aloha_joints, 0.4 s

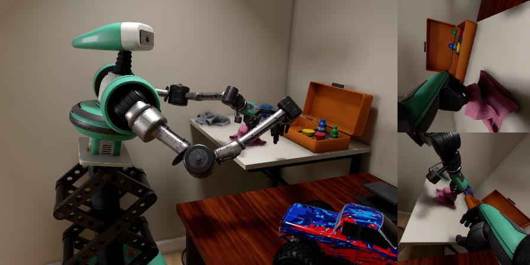R joints 53 42 -6 81 91 -90 -51, 582 -291 103, 14 30 -94, 42 85 33, 28, tips 15 25 124, 21 69 125, 4 68 125, -12 69 122, -28 71 109. L joints 88 -3 -76 74 18 -100 35, 610 -53 77, 22 57 -79, -96 27 -7, 0, tips 15 -42 124, 21 -56 126, 5 -48 124, -12 -47 122, -28 -49 109. Torso joints 189. Base. Camera -102 -1298 498, 33 89 -31, 94 -35 1
[1.536, -0.047, -1.319, 1.290, 0.317, -1.740, 0.615, 0.00, 0.015, -0.042, 0.124, 0.021, -0.056, 0.126, 0.005, -0.048, 0.124, -0.012, -0.047, 0.122, -0.028, -0.049, 0.109, 0.933, 0.735, -0.106, 1.415, 1.584, -1.572, -0.884, 0.29, 0.015, 0.025, 0.124, 0.021, 0.069, 0.125, 0.004, 0.068, 0.125, -0.012, 0.069, 0.122, -0.028, 0.071, 0.109, 0.189, 0.000, 0.000, 0.000]

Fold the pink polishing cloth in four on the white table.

[1.597, -0.141, -1.514, 1.170, 0.384, -1.656, 0.675, 0.00, 0.016, -0.051, 0.121, 0.020, -0.049, 0.124, 0.005, -0.048, 0.124, -0.012, -0.047, 0.122, -0.028, -0.049, 0.109, 0.932, 0.735, -0.105, 1.416, 1.585, -1.572, -0.883, 0.29, 0.015, 0.026, 0.124, 0.021, 0.069, 0.126, 0.004, 0.068, 0.125, -0.012, 0.069, 0.122, -0.028, 0.071, 0.109, 0.189, 0.000, 0.000, 0.000]
